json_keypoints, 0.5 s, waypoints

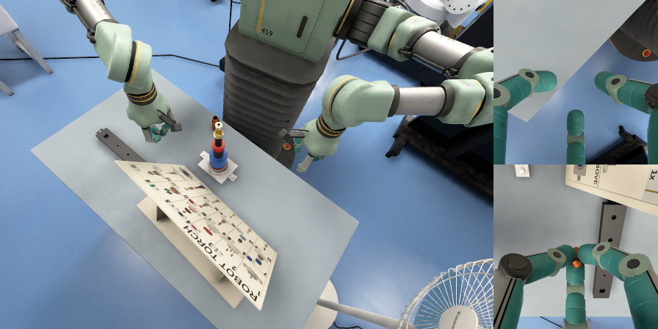R 500 -191 185, 1 0 -100, 72 -70 0, 3, tips 0 -9 146, 9 5 146, -7 4 147. L 396 202 199, -1 0 -100, -56 -83 1, 41, tips 0 28 146, 25 -14 146, -25 -14 146. Base. Camera 746 103 744, -43 -6 -90, -39 91 12
{"right": {"points": [499.7, -191.0, 305.1, 492.2, -182.8, 185.1, 508.5, -198.7, 185.2], "thumb": [0.0, -9.2, 146.2], "index": [9.0, 5.0, 146.1], "middle": [-7.5, 4.0, 146.6]}, "left": {"points": [397.0, 201.8, 319.5, 378.8, 176.6, 199.6, 412.7, 227.0, 199.3], "thumb": [0.0, 28.2, 146.2], "index": [24.5, -14.1, 146.3], "middle": [-24.7, -14.3, 146.1]}, "base": [0.0, 0.0, 0.000]}

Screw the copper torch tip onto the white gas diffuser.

{"right": {"points": [459.6, -80.6, 392.2, 449.1, -80.8, 272.2, 469.1, -80.7, 272.2], "thumb": [0.0, 0.3, 141.5], "index": [-4.0, -2.2, 138.6], "middle": [5.7, -3.2, 138.1]}, "left": {"points": [396.9, 202.3, 319.4, 378.6, 176.8, 199.6, 412.8, 227.7, 199.2], "thumb": [0.0, 28.3, 145.9], "index": [24.6, -14.8, 146.5], "middle": [-25.3, -14.3, 145.9]}, "base": [0.0, 0.1, 0.000]}
